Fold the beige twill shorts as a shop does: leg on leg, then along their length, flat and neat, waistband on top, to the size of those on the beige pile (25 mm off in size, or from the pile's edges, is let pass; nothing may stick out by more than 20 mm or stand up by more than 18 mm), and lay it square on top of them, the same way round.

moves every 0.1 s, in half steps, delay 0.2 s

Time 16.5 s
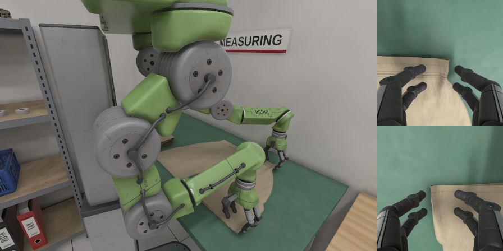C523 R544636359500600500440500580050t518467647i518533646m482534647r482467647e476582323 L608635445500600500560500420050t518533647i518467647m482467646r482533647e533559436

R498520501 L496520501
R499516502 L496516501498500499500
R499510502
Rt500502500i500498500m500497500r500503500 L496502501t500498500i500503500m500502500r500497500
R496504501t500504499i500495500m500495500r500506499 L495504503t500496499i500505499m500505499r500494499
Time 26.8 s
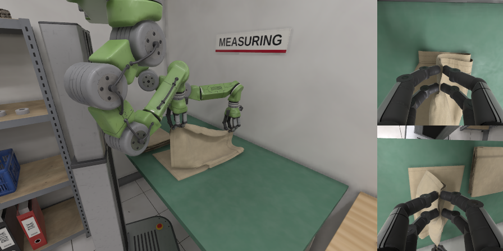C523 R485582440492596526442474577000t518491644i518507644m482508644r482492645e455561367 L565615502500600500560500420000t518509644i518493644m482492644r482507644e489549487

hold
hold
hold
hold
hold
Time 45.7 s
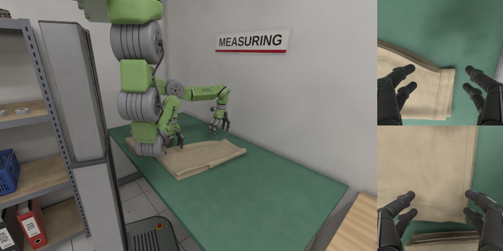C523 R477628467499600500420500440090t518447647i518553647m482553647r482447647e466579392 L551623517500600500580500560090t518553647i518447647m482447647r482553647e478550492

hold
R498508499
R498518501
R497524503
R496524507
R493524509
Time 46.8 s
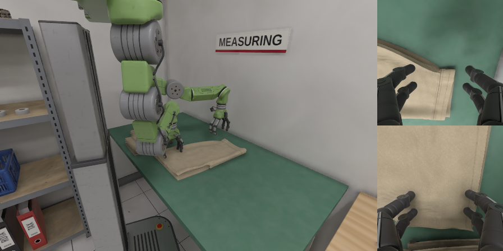C523 R476637471500600500420499440090t518447647i518553647m482553647r482447647e466580395 L551623518500600500580500560090t518553647i518447647m482447647r482553647e478550492

R481504524
R478500525
R479498523
R479498523
R479500521
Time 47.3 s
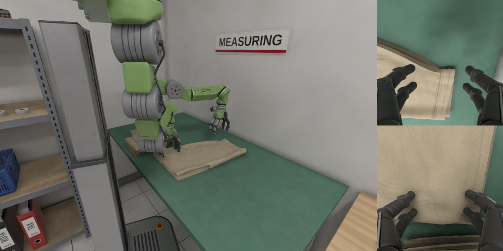C523 R471638478500600500420500440090t518447647i518553647m482553647r482447647e466579401 L551623518500600500580500560090t518553647i518447647m482447647r482553647e478550492

R482500520r500501500
R484498518
R485498516
R485496515
R488496511
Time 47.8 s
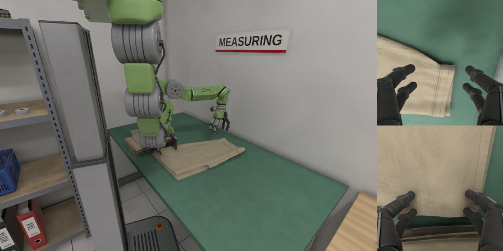C523 R466638484500600500420500440089t518448647i518553647m482553647r482447647e465578407 L551623518500600500580500560090t518553647i518447647m482447647r482553647e478550492

R494498507
hold
hold
R499498498
hold
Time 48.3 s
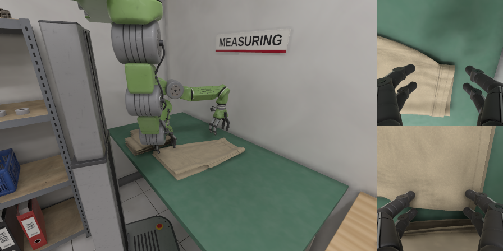C523 R465638486500600500420500440089t518448647i518553647m482553647r482447647e465577409 L551623518500600500580500560090t518553647i518447647m482447647r482553647e478550492

R499496498504498501500
R501494496507498504500
R502492494510500507500
R504490493512500510500t500502500i500497500m500498500r500503500
R505488491512500510500t500508500i500492500m500493500r500509500
R505486489512500508500t500511500i500488500m500489500r500512500
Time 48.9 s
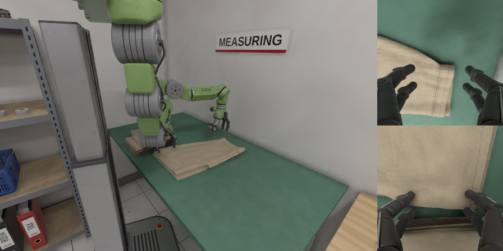C523 R465637486495600507420500440089t518448647i518552647m482553647r482448647e466579404 L551623518500600500580500560090t518553647i518447647m482447647r482553647e478550492

R508480488510500507500t500509500i500488500m500489500r500512500
R509476482507500506500t500506500i500495500m500496500r500505500
R515476475505500504500t500504500i500496500m500495500r500504500
R520478473t500499499i500492499m500491499r500508499
R527480464t500510498i500477496m500475495r500523496
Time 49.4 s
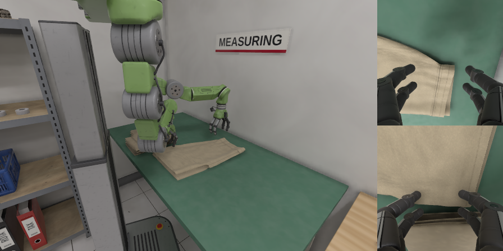C523 R467632483489598515420500440065t518460647i518540647m482542647r482460647e466580396 L551623518500600500580500560090t518553647i518447647m482447647r482553647e478550492

R533482457495500496500t500503500i500497500m500497500r500503500
R541484451493502496500t500500501i500507501m500507501r500493501
R548484447493500494500t500496501m500512502
R551488444491500493500t500498500
R551492444491500493500
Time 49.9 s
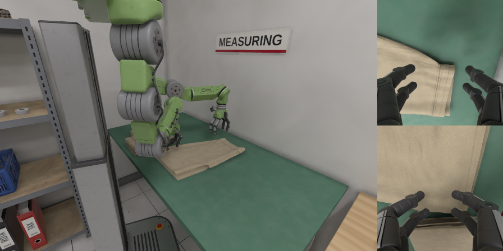C523 R477627472490599513420500440055t518463647i518534646m482534647r482466646e466580389 L551623518500600500580500560090t518553647i518447647m482447647r482553647e478550492

R550496448493500494500
R550498450493500496500
R549500452493500496500
R546500455495500495500
R546500457495500495500
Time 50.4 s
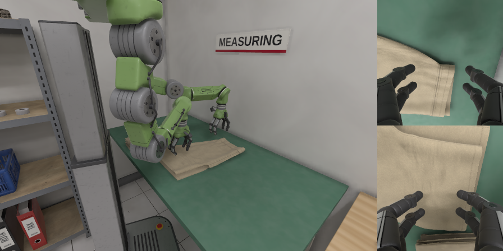C523 R492625456495600507420500440060t518462647i518538647m482538647r482462646e465579383 L551623517500600500580500560090t518553647i518447647m482447647r482553647e478550492

R545500459495500496500
R544500461495500496500
R542500462495500496500
R539500465495500496500
R535500471495500496500
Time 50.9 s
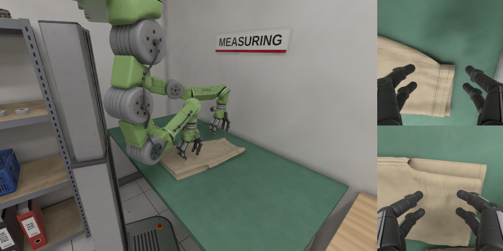C523 R505625445497600503420500440060t518462647i518538647m482538647r482462646e463578381 L551623517500600500580500560090t518553647i518447647m482447647r482553647e478550492

R530500473497500495500
R525498478497500495500
R515498485
hold
R500500500500500500500
